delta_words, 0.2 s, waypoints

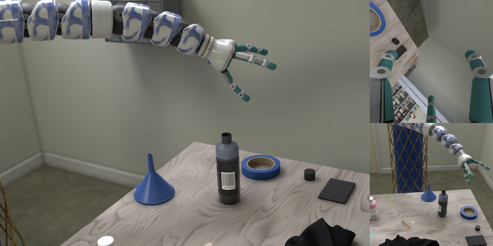R 172 400 1282, 87 50 -1, 50 -87 -1, 142, tips 0 -82 147, 71 41 147, -71 41 147. Camera 703, -3 38 92, 100 8 0

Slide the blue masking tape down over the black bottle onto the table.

R down 12t500500500i500500500m500500500
